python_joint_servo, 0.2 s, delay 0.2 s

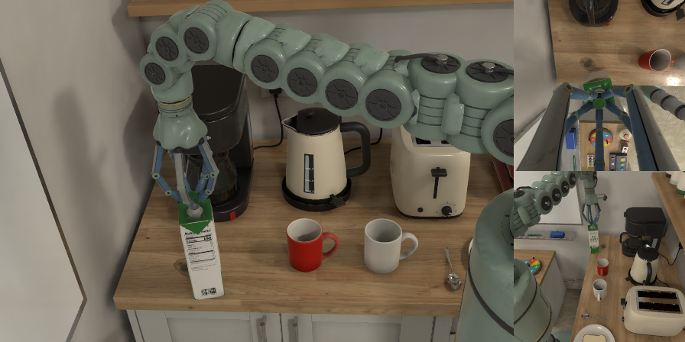R joints -17 29 -4 -3 0 35 -148, 627 250 264, 0 0 -100, -99 13 0, 21, tips 0 -16 191, 15 -5 191, 10 13 191, -10 14 192, -17 -5 191. Torso joints 414. Camera -218 705 1011, 65 -47 -60, -63 -77 -8
arm.servo_j([-0.302, 0.511, -0.065, -0.052, 0.004, 0.605, -2.579])
arm.gripper.move(0.021)
arm.move_thumb(0.000, -0.016, 0.191)
arm.move_index(0.015, -0.005, 0.191)
arm.move_middle(0.010, 0.013, 0.191)
arm.move_ring(-0.010, 0.014, 0.192)
arm.move_little(-0.017, -0.005, 0.191)
torso.move(0.414)

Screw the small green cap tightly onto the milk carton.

arm.servo_j([-0.292, 0.504, -0.070, -0.030, 0.008, 0.581, -2.578])
arm.gripper.move(0.007)
arm.move_thumb(0.000, -0.002, 0.186)
arm.move_index(-0.003, 0.002, 0.183)
arm.move_middle(-0.004, -0.003, 0.183)
arm.move_ring(0.002, -0.003, 0.183)
arm.move_little(0.002, 0.003, 0.183)
